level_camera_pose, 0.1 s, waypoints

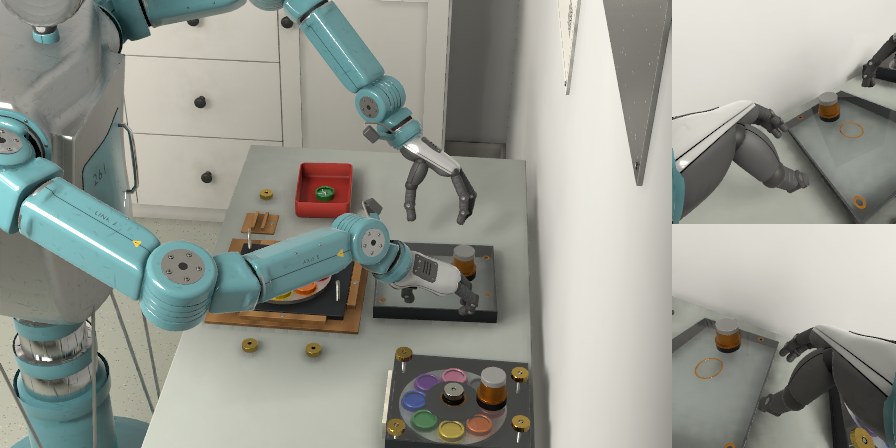R 149 1095 1374, 10 91 41, 97 0 -23, 70, tips 15 4 125, 24 89 126, 6 89 125. L 165 1085 1597, -2 92 -40, -98 6 19, 70, tips 15 -4 124, 23 -89 125, 6 -89 125. Base. Camera 1150, 0 57 82, 100 1 0
R537774594510591541597500477070t500500500i500500500m500500500 L541771649498592460402506519070t500500500i500500500m500500500 B500500500

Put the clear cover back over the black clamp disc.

R537774594509591541598500478070 L540775649497592461401504517070
